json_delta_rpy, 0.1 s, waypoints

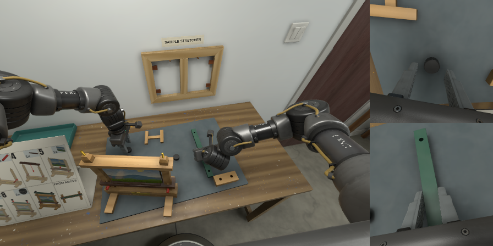R 528 -146 33, 64 7 -76, 11 -99 0, 23. L 582 205 62, 0 0 -100, -99 17 0, 45. Base. Camera 128 -11 697, 66 -9 -75, -14 -99 0

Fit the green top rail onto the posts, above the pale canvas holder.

{"right": {"position": {"x": -3.6, "y": 6.2, "z": 33.0}, "rotation": {"roll": 0.1, "pitch": 0.5, "yaw": 0.0}, "grip": 0.16}, "left": {"position": {"x": -0.2, "y": -0.2, "z": 1.1}, "rotation": {"roll": -0.8, "pitch": 0.4, "yaw": 0.0}}, "base": {"forward": 0.1, "left": 0.0, "turn_left": 0.0}}
